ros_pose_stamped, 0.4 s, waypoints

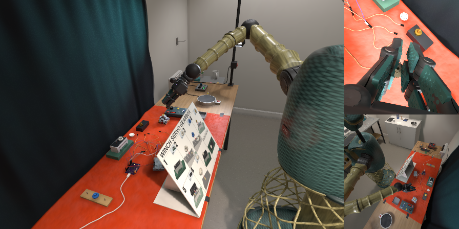R 675 -413 195, 67 18 -72, 26 -97 1, 10. Base. Camera 594 616 701, 5 -87 -50, -100 -3 -5
pose: {position: {x: 0.6753, y: -0.4130, z: 0.1952}, orientation: {x: -0.919, y: -0.124, z: -0.372, w: 0.046}}
gripper: {position: 0.0105}
base: {forward: 0.0000, left: 0.0000, turn_left: 0.000}

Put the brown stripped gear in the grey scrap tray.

pose: {position: {x: 0.5556, y: -0.4979, z: 0.1677}, orientation: {x: -0.925, y: -0.043, z: -0.376, w: 0.011}}
gripper: {position: 0.0005}
